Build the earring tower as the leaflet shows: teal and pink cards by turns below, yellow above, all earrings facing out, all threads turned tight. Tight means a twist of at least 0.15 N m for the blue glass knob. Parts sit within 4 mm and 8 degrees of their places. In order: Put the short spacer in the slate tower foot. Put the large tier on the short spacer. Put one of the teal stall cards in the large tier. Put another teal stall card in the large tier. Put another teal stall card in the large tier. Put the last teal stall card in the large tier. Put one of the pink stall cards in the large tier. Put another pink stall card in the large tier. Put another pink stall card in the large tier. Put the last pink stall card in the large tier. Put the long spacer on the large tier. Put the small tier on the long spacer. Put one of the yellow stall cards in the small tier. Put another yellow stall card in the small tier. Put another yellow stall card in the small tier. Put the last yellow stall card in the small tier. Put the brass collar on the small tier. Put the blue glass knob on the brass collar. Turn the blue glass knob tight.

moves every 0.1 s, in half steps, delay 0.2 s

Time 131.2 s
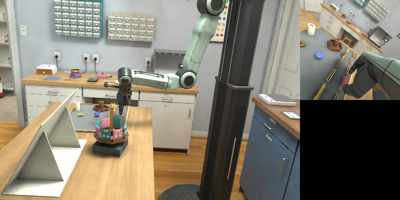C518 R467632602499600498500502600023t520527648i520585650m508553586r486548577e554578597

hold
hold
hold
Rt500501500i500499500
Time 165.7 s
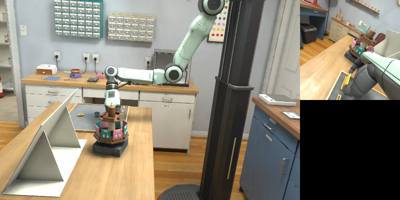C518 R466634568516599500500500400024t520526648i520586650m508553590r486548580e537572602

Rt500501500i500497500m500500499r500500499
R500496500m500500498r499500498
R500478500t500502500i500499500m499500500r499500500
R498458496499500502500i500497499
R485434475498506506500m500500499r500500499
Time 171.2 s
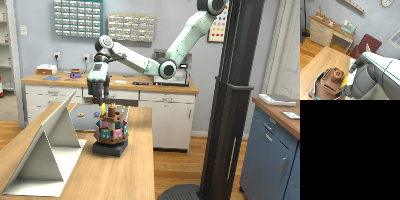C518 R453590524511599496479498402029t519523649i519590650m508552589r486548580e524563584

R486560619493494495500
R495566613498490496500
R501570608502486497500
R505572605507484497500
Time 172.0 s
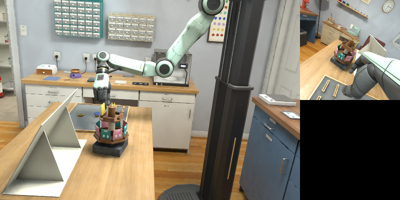C518 R450614572516598492493493400028t519523649i519589650m508553589r486548580e524565605

R502542526506494499500
R501532506
R500516500
hold
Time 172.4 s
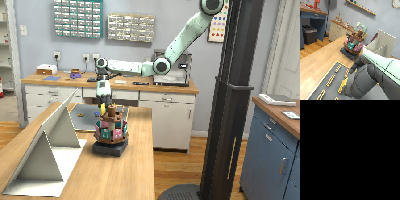C518 R452627585519598499501499400028t519523649i519589650m508553589r486548580e521563609

R500500500
hold
hold
R501512498
R501524498
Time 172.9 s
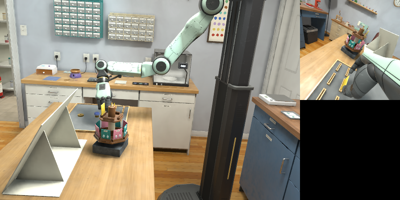C518 R452629585519598500501500400028t519523649i519589650m508553589r486548580e520563608

R498524499500502500500
R498518499t500502500i500497500
R500510500t500501500i500498500
Rt500502500i500497500m500500499r500500499
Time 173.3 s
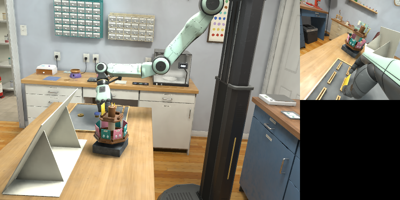C518 R452633585519598500500500400028t519523649i519589650m508553589r486548580e520563608

Rt500501500m500500501r501500500
Rm500500501r501500500
Rt500502500i500497500m500500499r500500499
R500496500t500501500i500498500m499500500r499500500
R500482500t500502500i500497500m499500500
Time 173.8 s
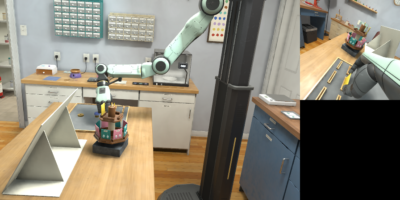C518 R452634585519598500500500400025t519525649i520586650m508552590r487548579e520563608

R499464497500502500500i500497499m500500499r500500499
R503450485502514501500t500503499i500496499m501500498
R508444471502526501500r500500498
R511446456503538499500t500503500i500498500m500500498
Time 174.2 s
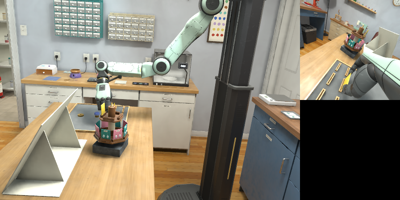C518 R451628584518598500498500400023t519526649i520584650m508552588r486548579e521563608

R512452447503548499500
R514456444504552501500
R515454440504554501500
R514454437503556499500
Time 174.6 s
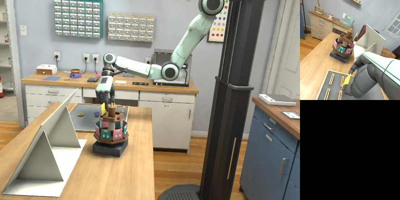C518 R453618576517598497472502404023t519526649i520584650m508552586r486548577e533570605

R515454435503558499500t500502500
R515454435503558499500m500500501
R514454437504556498500
R515454440504556498500i500498500r500500501
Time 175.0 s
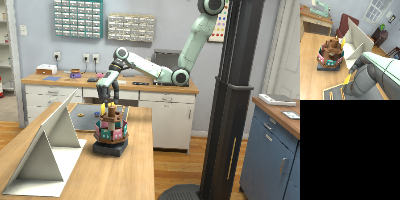C518 R457607562515599494434505425023t519526649i520585650m508552586r486548577e546576600

R513454439504556498500m500500501
R514454437502556497500t500501499
R516454438502556497500
R516458438502556497500
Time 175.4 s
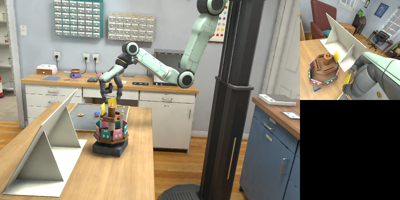C518 R460596546513599490406509466023t519526649i520585650m508552587r486548578e551577594

R514464441503552495500
R511478449503544495500
R507496461502532497500
R504514481501518498500t500502500
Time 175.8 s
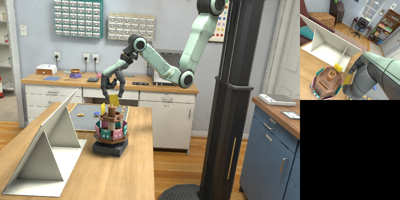C518 R463587533511599487401512507023t519526648i520585650m508552587r486548578e548575584

R502522494
hold
hold
hold
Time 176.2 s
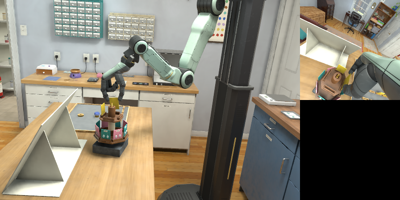C518 R464590529510599486403513519023t519526649i520585650m508552587r486548578e547573580

R500502500
hold
hold
hold
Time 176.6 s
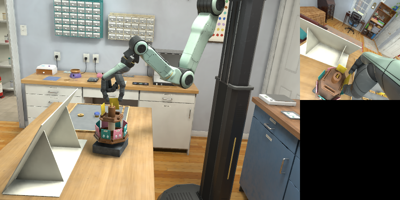C518 R464590529510599486403513519023t519526649i520585650m508552587r486548578e548574580

R503502499501502503500
R503506499499502504500m500500501
R503510499
R501510498
R498506499
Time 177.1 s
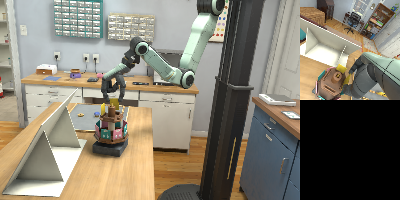C518 R464591529508599486403511520023t519526649i520585650m508552588r486548578e549574581

R497504501502500501500
R497502501501500503500
R500500500499500504500
R504500501502500508500
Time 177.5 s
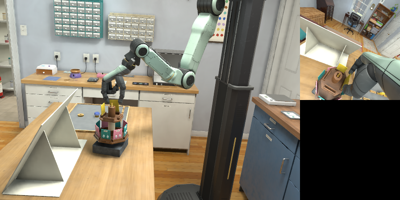C518 R464592529508599486403510520023t519526649i520585650m508552588r486548578e549574581

R507504500504500512500
R508506498503500514500
R508506498502500511500
R506506499503500507500
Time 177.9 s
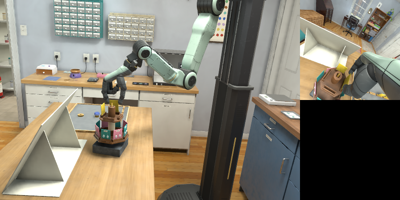C518 R464593529502599487402504520023t519526649i520585650m508552588r486548578e553575582

R500506500501500503500
R498506499
R500506500
hold
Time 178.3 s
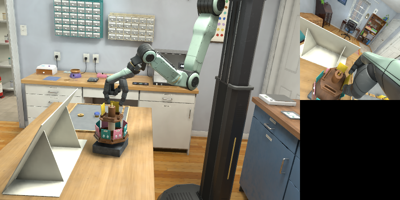C518 R465594528496599489402498520023t519526649i520585650m508552588r486548578e556577584

hold
hold
Rt500501500i500499500
Rt500501500i500499500
Rt500499500i500501500
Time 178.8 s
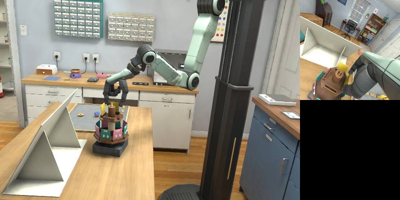C518 R465595528496599489402498520023t519526649i520585651m508552588r486548578e556577584

hold
Rt500498500i500501500
Rt500498500i500502500
Rt500497500i499505500
Rt500498500i499504499m500500501r500500501
Rt500499500i500502499
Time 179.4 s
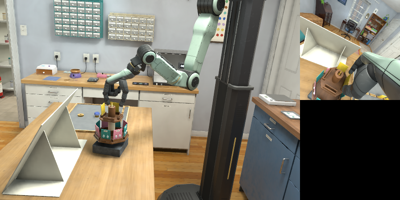C518 R465595528496599489402498520027t519524649i520587651m508552588r486548578e556577584

Rt500501500r500500501
R500488500i500499500r500500501
R501470503
R498466518500508500500
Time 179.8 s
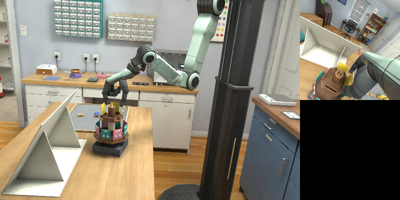C518 R465594528496599489402498520029t519523649i520590650m508552589r486548579e556577584

R494478544503518499500
R490498575504528498500
R488520603504538498500
R486532619504544498500
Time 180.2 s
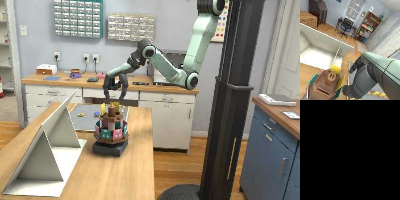C518 R464589535495599490404498529028t519523649i519589650m508552589r486548580e555576584

R485538621505546496500
R485540621505546496500
R485542621507546497500
R483542620508546496500
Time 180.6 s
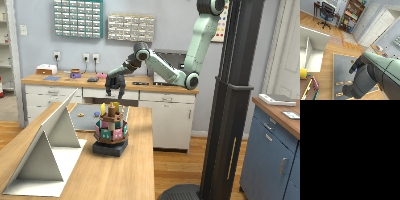C518 R461596561495600494419500559028t519523649i519589650m508552589r486548580e557578590

R484540622506546495500
R484540622503546495500
R482540621503546495500
R482540621505544496500
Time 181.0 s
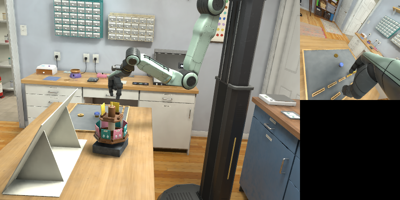C518 R458605589498600498445500583028t519523649i519589650m508552589r486548580e556578595

R484540622505544496500
R486540616503544495500
R486542609502542497500
R487544590502534497500
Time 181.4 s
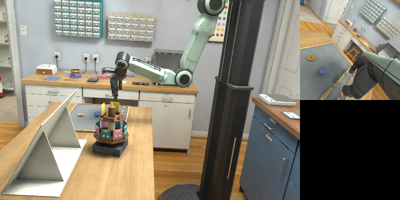C518 R455614616501600499476501597028t519523649i519589650m508552589r486548580e550577599

R489546565502524497500
R494544537503514499500
R497538515502506501500
R501524503
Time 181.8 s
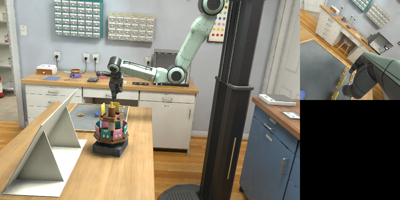C518 R452624634504600499499501600028t519523649i519589650m508552589r486548580e541574603

R500510500
hold
hold
hold
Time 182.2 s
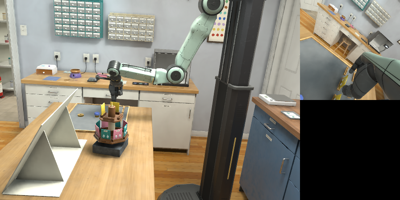C518 R452629635504600499500500600028t519523649i519589650m508552589r486548580e540574604

hold
R501510498
R501522498502500501500
R500524500
R500520500t500502500i500498500
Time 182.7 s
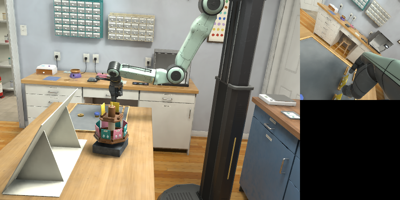C518 R452630634504600500500500600028t519523649i519589650m508552589r486548580e540574604

R500510500t500504500i500495500
Rt500502500i500498500r500500499
R500500500r501500500
Ri500499500
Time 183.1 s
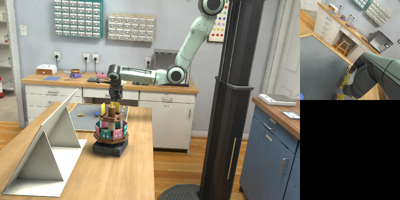C518 R452634635503600500500500600024t519526649i519586650m508552589r486548580e541574604

Rt500501500i500498500m500500499r500500499
R500496500i500499500m500500501r499500500
R500480500t500502500i500498500m500501500
R501460496500498500500m500501499r500500499
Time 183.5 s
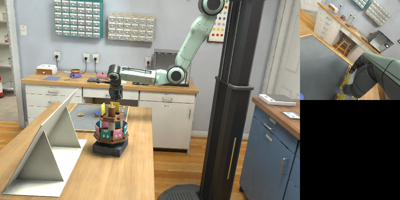C518 R452634635503600500500500600024t519526649i520586650m508552589r487548579e541574604

R505436479500490500500t500502500m500500498
R508420457502482501500t500502500i500497500m500500498r500500498
R508420425502470504500
R510430400503462507500t500503499
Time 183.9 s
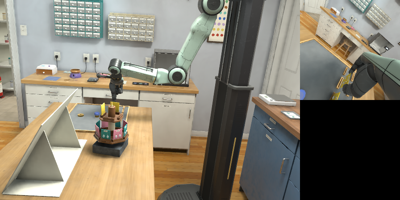C518 R453625633503600500497500600023t519527649i520586650m508553588r486548578e542574603

R509438388502458508500
R507444384502458508500t500502500
R505446382499458509500i500498499
R503448383496458509500
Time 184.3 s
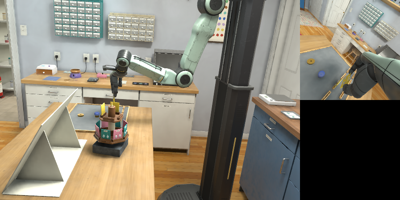C518 R455607609496600503467496594023t519527648i519585650m508553587r486548577e550577598

R503448383495460507500i500499500m500500501r500500501
R502450380494462505500i500498500
R502450380494462505500
R502450380493462503500r500500499
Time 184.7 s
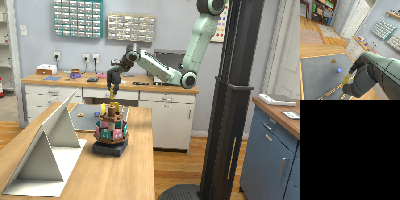C518 R455595583489599500440494580023t519527649i519586650m508552587r486548578e554578594

R500450379493462500500
R500452379494462498500
R503452379495462497500i500498500
R504456377496464492500r500500501
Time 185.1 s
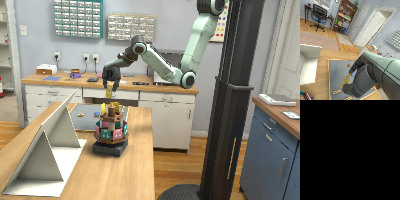C518 R456584557489599493420495560023t519527649i519586650m508552587r486548577e551576587

R505462372499464487500
R507472374503466485500t500501499
R510496383504470483500
R512522397508474481500
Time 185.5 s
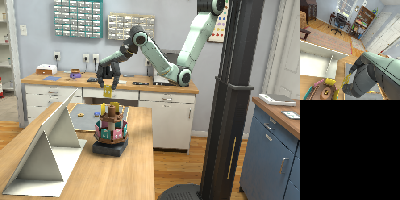C518 R457575529498600491407501536023t519527649i519586650m508552587r486548578e542570574

R511550430506482485500
R506566463504490491500t500502500
R505560486t500503500i500497499
R502540497m500500499r500500499
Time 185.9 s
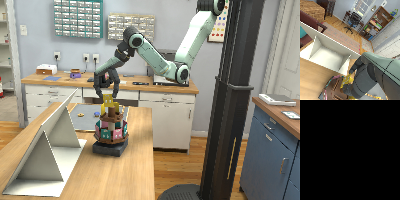C518 R460582510511599497403512521023t519527648i519586650m508552587r486548578e537563563

R500520500
R500506500
hold
hold
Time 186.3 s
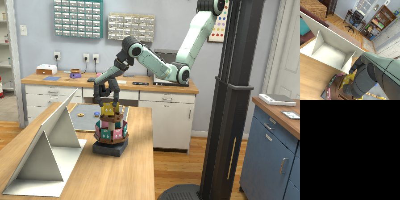C518 R460590509512599498403512520023t519527649i520585650m508552587r486548577e539565564

hold
R502504501
R502508501499502502500
R503512499
R501510498
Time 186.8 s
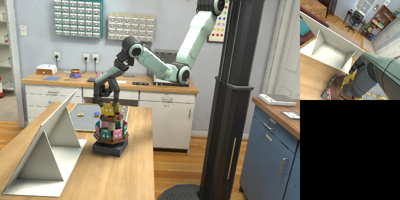C518 R460590509512599498403512520023t519527649i520585650m508552586r486548577e539565565

R497508501
hold
R499502502499500502500
R500500500499500504500
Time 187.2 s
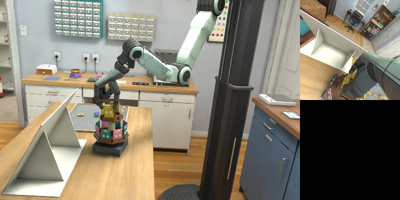C518 R461592509511599497403512520023t519527649i520585650m508552586r486548577e540566565

R503502499502500508500
R507502497502500511500
R509504497503500514500
R510506500503500514500
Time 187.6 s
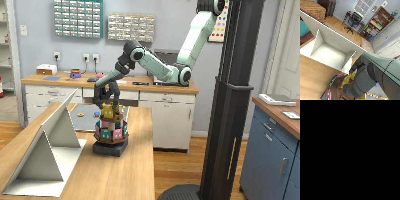C518 R460593510508600497402508521023t519527649i520585650m508552586r486548577e542567566

R507508500
R503510499
R499508502
hold
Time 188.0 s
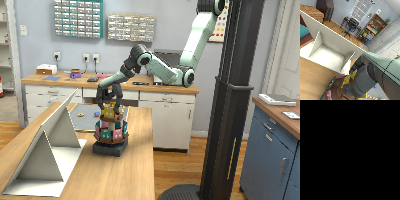C518 R462594509500600499402500520023t519527649i520585650m508552586r486548577e546569568

R500500500
hold
hold
hold
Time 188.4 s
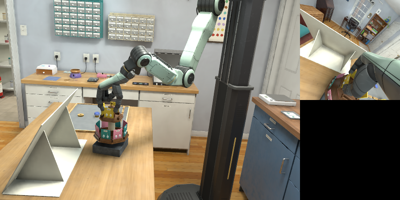C518 R462595509500600499402500520023t519527649i520585650m508552586r486548577e546569568

Rt500502500i500498500
Rt500501500i500499500
Rt500499500i500501500
hold
Rt500499500i500501500
Rt500499500i500501500
Rt500497500i500503500
Ri500502500m500500501
Rm500500502r500500502
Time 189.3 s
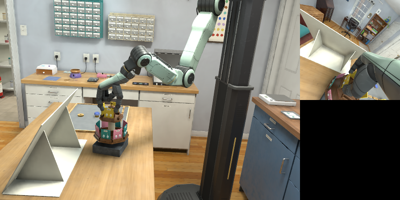C518 R462595509500600499402500520025t519526649i520587650m508552586r486548577e546569568

hold
R500496500m499500502r500500502
R501478503
R500460510500502500500
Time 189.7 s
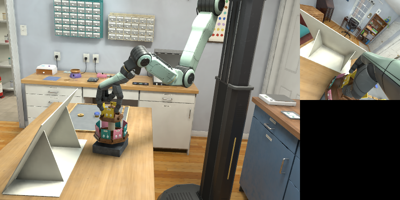C518 R462595509500600499402500520028t519523649i520589650m508552588r486548578e546569568

R501458542498510499500
R499468579496520499500
R496488609496528499500
R492508625497534501500
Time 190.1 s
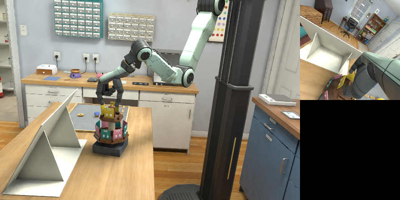C518 R462588513499600498403500524028t519523649i520589650m508552589r486548579e545569568

R489524629497538501500
R488534627499540502500
R486542624502542501500
R486546624503544499500
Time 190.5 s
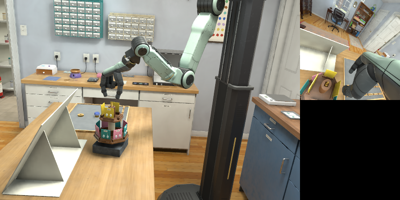C518 R461588536498600495410501543028t519523649i520589650m508552589r486548579e548574579

R484548622503544499500
R483550620503544499500
R483554620504546498500
R485554618505548496500
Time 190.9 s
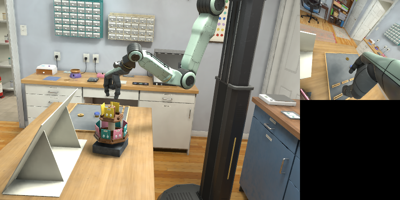C518 R457598567496600495431501573028t519523649i520589650m508552589r486548579e552576589

R486556616506550495500
R486556616506550495500
R489554611505548493500
R493552599503544492500
